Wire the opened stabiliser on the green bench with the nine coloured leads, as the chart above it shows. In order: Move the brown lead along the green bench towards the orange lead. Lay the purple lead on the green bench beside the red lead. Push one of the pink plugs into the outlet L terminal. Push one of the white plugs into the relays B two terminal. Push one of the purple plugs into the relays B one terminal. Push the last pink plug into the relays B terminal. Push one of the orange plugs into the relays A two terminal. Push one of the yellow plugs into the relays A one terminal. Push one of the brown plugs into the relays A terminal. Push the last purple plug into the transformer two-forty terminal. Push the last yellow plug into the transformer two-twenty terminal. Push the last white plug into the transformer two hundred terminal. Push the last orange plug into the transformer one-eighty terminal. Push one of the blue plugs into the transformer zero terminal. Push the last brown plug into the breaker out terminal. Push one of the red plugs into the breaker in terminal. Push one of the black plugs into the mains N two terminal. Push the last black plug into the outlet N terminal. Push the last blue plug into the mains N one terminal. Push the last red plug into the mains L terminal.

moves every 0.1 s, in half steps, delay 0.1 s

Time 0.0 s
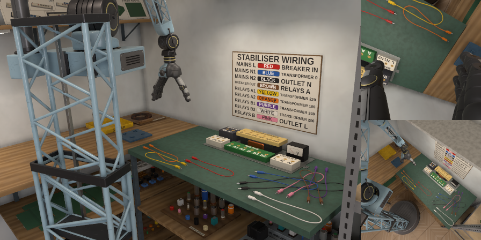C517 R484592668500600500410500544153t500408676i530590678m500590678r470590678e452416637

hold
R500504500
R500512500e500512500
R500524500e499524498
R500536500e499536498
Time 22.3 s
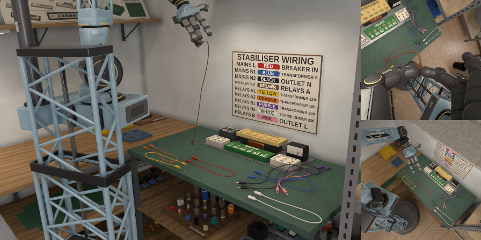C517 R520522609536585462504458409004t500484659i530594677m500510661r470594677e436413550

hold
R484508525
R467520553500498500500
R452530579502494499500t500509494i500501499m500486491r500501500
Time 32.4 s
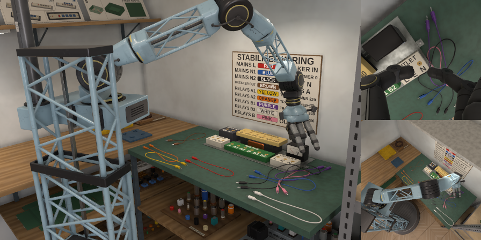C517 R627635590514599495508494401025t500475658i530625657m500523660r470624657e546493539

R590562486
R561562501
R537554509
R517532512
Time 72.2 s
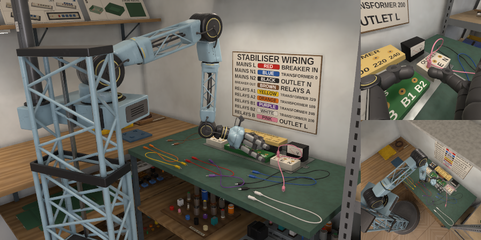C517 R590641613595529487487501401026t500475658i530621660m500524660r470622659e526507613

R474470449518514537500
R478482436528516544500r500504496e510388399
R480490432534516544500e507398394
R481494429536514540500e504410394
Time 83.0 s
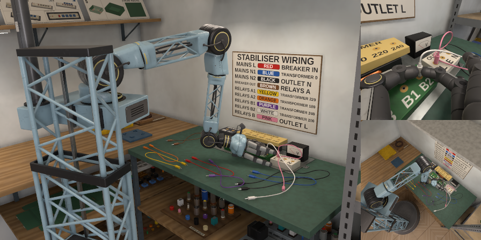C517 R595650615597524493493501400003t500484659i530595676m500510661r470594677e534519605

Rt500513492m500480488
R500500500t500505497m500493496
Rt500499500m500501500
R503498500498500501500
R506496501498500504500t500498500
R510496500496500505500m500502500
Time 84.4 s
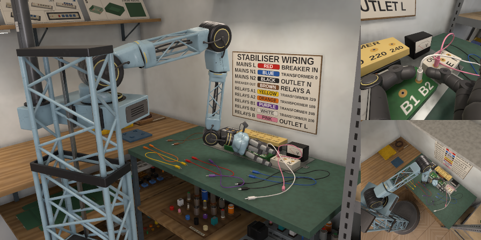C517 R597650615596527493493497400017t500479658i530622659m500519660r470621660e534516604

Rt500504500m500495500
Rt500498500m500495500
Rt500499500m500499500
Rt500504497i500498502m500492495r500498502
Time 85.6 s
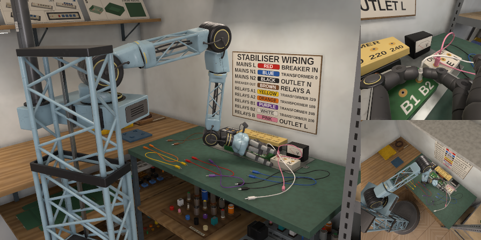C517 R597650615596527493493497400005t500484656i530609668m500512658r470607671e534517604

R499520498i500492505
R499518498i500492504r500503498
Ri500491504
hold
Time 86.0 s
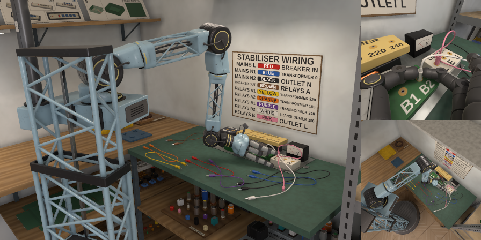C517 R598651615596527493493497400005t500484656i530600674m500512658r470604673e535518604

hold
R499506498
R499500498
R499498498
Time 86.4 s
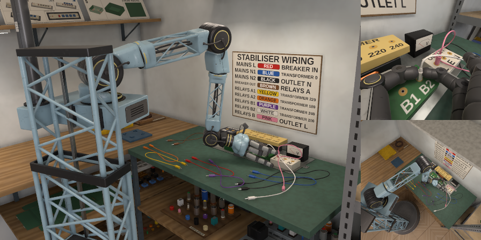C517 R598651615596528493493497400005t500484656i530595675m500512659r470604673e535518604

R499496498
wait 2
R499498498t500507496m500488493r500502499
R499500498t500500499m500499500r500501500
Rt500499500m500500501
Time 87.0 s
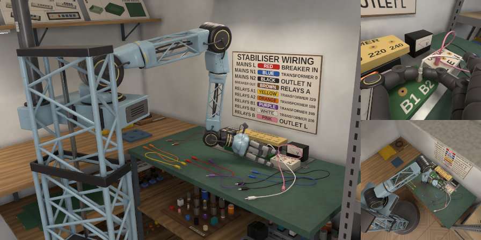C517 R597651615596528492493496400005t500484657i530595676m500512659r470604673e534517604

Rm500501500r500499500
R496498501t500500499
R491496502t500499499i500502499m500501499r500502499
R478490504t500496500i500504498m500505499r500506496
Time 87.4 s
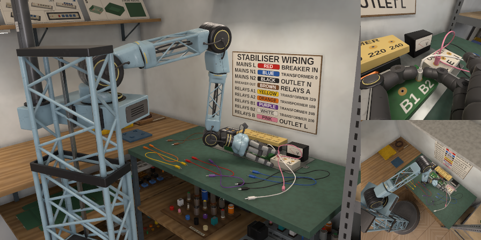C517 R597651615596527492493496400009t500481657i530595676m500514660r470600675e534517604

R467484510t500491502i500516492m500510500r500516490
R456478521t500493501i500520489m500508501r500512492
R450474533t500496501i500516490r500517488
R441468545i500514490r500510493
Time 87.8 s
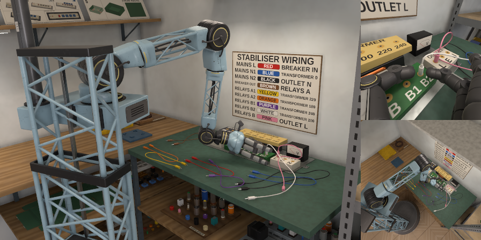C517 R591648617596528493493496400023t500475658i530609669m500521660r470609670e533514606

R438464550501500502500i500510492m500501500
R446464534501500512500r500505495
R457468513501502524500i500502498r500507494
R466472498500504540500i500503497
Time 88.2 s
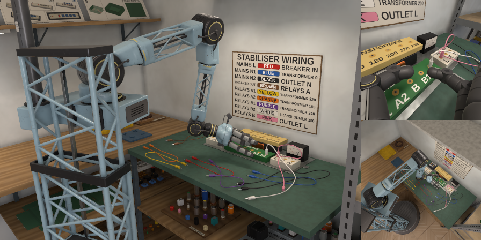C517 R578641626595531493494497400026t500474658i530622659m500523660r470618662e528506611

R465480494501504554500
R465484494502504562500i500504496r500501499
R465488491502504562500
R467492493504510558500i500504496
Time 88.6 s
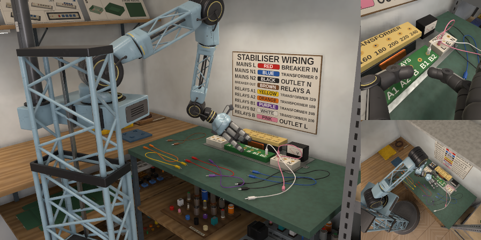C517 R571637625579560491492495400026t500474658i530622660m500523660r470624657e527485598

R466494496504516555500e496440432
R469496496506522551500e513464425
R472498494508526550500e529488412
R471502492509530548500e534502413
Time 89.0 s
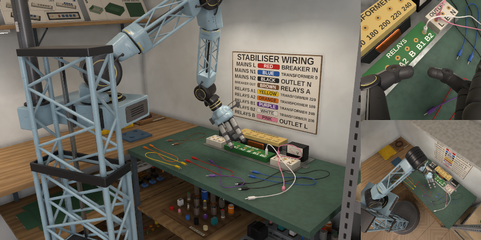C517 R563636624551585486484493401026t500474658i530622660m500523660r470625657e526473584

R471504492511532547500e536514412
R470504493514534545500
R469506489518536547500
R467508487521536547500
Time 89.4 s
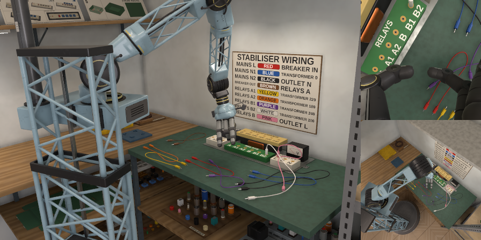C517 R555637622518597484465491407026t500474658i530622660m500523660r470625657e533475568

R469510486523536546500
R466510486523538543500
R463512485525542539500
R457518483523546530500
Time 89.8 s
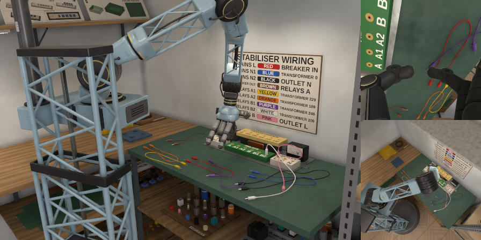C517 R546639619482598500442489419026t500474658i530622660m500523660r470625657e543488539

R448522482517552519500
R444526483510556510500
R449528483505554504500
R456532486501544502500
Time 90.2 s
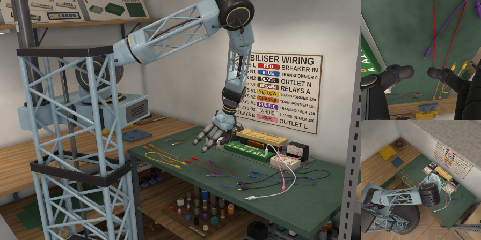C517 R537643617474595517420489441026t500474658i530622660m500523660r470625657e543489530

R466536488501526502500
R477534493501512502500
R489520496500504500500
hold
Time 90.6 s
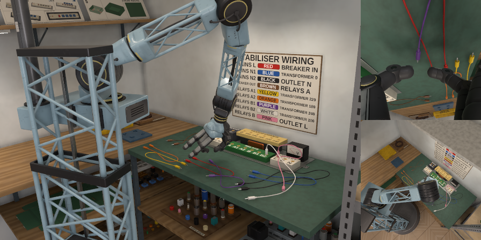C517 R530650615477594524409488460026t500474658i530622660m500523660r470625657e543487535

hold
hold
R502528499500502500500
R503554500500506500500
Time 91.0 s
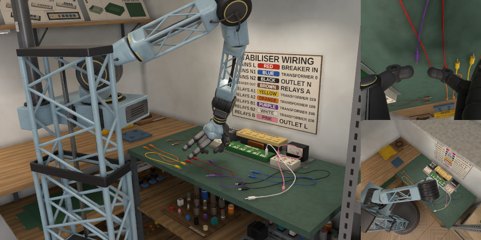C517 R529650614478595524409489460026t500474658i530622660m500523660r470625657e543487536

R501556502
R503536500
R499520498
R500512500
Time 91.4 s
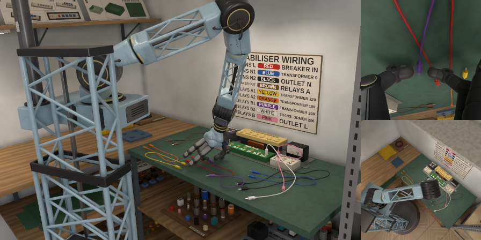C517 R530660614478594525408488463026t500474658i530622660m500523660r470625657e546494540

R500508500
R500502500
hold
hold
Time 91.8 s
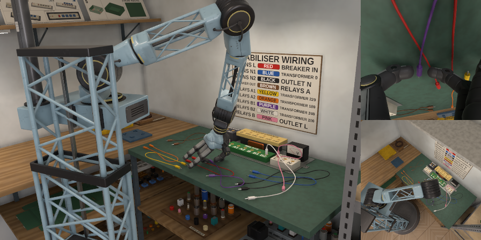C517 R530662614478595524408489463026t500474658i530622660m500523660r470625657e546495542

Rt500502500i500503497m500498500
Rt500505500m500495500
hold
Rt500504500m500495500
Rt500503500m500495500
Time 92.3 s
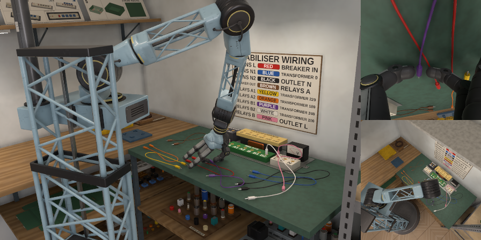C517 R530662614478595524408489463019t500478658i530621660m500520660r470625657e546495542

Rt500503500m500495500
Rt500503500m500495500
Rt500504500m500495500
Rt500504500m500495500
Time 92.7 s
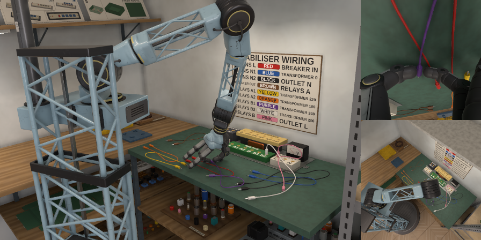C517 R530662614478595524408489463010t500481658i530621660m500514660r470625657e546495542

Rt500504500m500495500
Rt500502498m500496498r500499501
Rt500502498i500502498m500495497r500496503
Rt500504497i500501499m500494496r500495504
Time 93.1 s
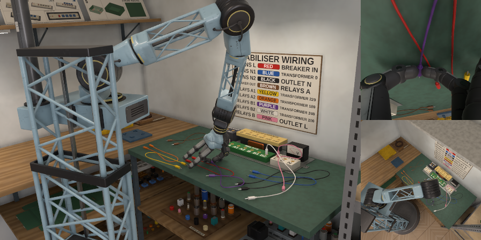C517 R530662614478595524408489463005t500483659i530621660m500511661r470625657e546495542

R500494500i500500499m500494497r500495504
R500484500t500505498i500500499m500493496r500495504
R500470500i500501499m500492496r500495504
R498458501i500501499m500491495r500494505
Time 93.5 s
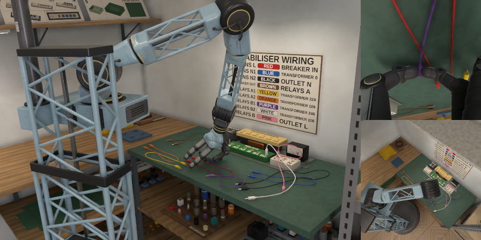C517 R530661614478595524408489463004t500483658i530617664m500511660r470619662e546494541

R500450500t500506497i500500499r500492506
R500450500i500499501m500490494r500492505
R500468500t500507496i500499501m500489494r500494504
R497488500i500499500r500494504
